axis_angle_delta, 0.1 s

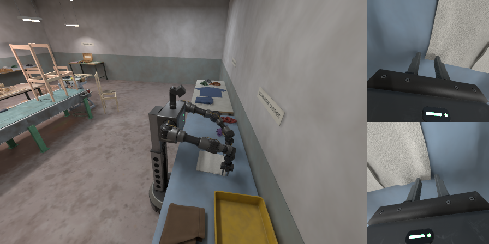R 601 -156 29, -4 0 -100, 100 -3 -4, 34. L 609 112 29, -3 0 -100, -100 3 3, 34. Base. Camera 416 -1231 1180, -18 84 -50, 98 22 2

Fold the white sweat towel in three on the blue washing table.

right position: -0.1 0.1 -0.3
left position: -0.1 0.0 -0.3
base: 0.0 0.0 0.0
